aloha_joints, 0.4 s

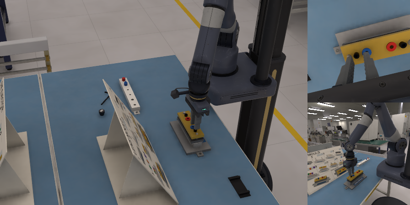R joints -53 38 102 -1 39 -129, 297 317 900, 1 0 -100, 5 -100 0, 22. Torso joints 543. Base. Camera 829 1494 1910, -24 -78 -58, -96 29 1
[-0.931, 0.670, 1.781, -0.012, 0.687, -2.250, 0.20, 0.543, 0.000, 0.000, 0.000]

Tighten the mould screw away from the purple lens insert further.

[-0.939, 0.710, 1.771, -0.016, 0.658, -2.276, 0.20, 0.543, 0.000, 0.000, 0.000]
